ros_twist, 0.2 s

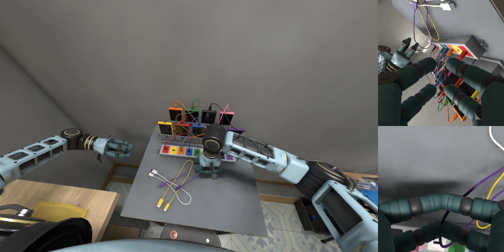R 366 -39 79, -7 -1 -100, -16 99 0, 0, tips 19 -4 106, 19 5 107, -19 6 109, -19 -5 108. L 393 317 123, 10 -92 -37, 71 33 -62, 10, tips 19 13 131, 19 -13 131, -19 -13 131, -19 12 131. Base. Camera 131 12 622, 66 8 -75, 13 -99 0

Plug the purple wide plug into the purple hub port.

right_twist: {linear: {x: -0.005, y: -0.042, z: -0.006}, angular: {x: -0.01, y: 0.03, z: 0.89}}
right_gripper: {position: 0.000}
right_thumb: {thumb_x: 0.000, thumb_y: 0.000, thumb_z: 0.000}
right_index: {index_x: 0.000, index_y: 0.000, index_z: 0.000}
right_middle: {middle_x: 0.000, middle_y: 0.000, middle_z: 0.000}
right_ring: {ring_x: 0.000, ring_y: 0.000, ring_z: 0.000}
left_twist: {linear: {x: -0.031, y: -0.190, z: -0.096}, angular: {x: 0.94, y: -0.69, z: -0.52}}
left_gripper: {position: 0.001}
left_thumb: {thumb_x: 0.000, thumb_y: -0.006, thumb_z: 0.000}
left_index: {index_x: 0.000, index_y: 0.012, index_z: 0.000}
left_middle: {middle_x: 0.000, middle_y: 0.005, middle_z: 0.000}
left_ring: {ring_x: 0.000, ring_y: -0.007, ring_z: 0.000}
cmd_vel: {linear: {x: 0.000, y: 0.000}, angular: {z: 0.00}}
